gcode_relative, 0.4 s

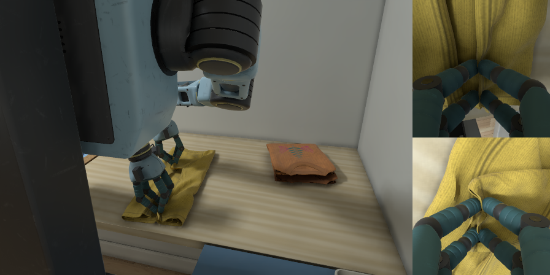R 471 28 36, 11 -18 -98, 53 -82 21, 0, tips 18 -7 132, 19 8 132, -19 3 131, -19 -7 133. L 237 -34 27, 2 -29 -96, 7 -95 29, 0, tips 20 4 130, 19 -9 133, -19 -8 132, -19 5 132. Base. Camera -339 -333 465, 89 27 -38, 28 -96 -2

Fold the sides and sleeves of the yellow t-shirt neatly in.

T1 G91 G1 X0.0 Y1.4 Z-6.7 A5.8 B3.3 C0.1 S0.0
T1 M100 (thumb) -0.3 -22.5 16.5
T1 M100 (index) 0.0 28.5 28.7
T1 M100 (middle) 0.0 29.0 28.0
T1 M100 (ring) 0.0 -28.9 29.1
T2 G91 G1 X0.2 Y1.7 Z-2.9 A8.8 B0.3 C0.0 S0.0
T2 M100 (thumb) 0.1 22.8 16.0
T2 M100 (index) 0.0 -28.0 28.5
T2 M100 (middle) 0.0 -27.9 28.7
T2 M100 (ring) 0.0 29.7 29.9
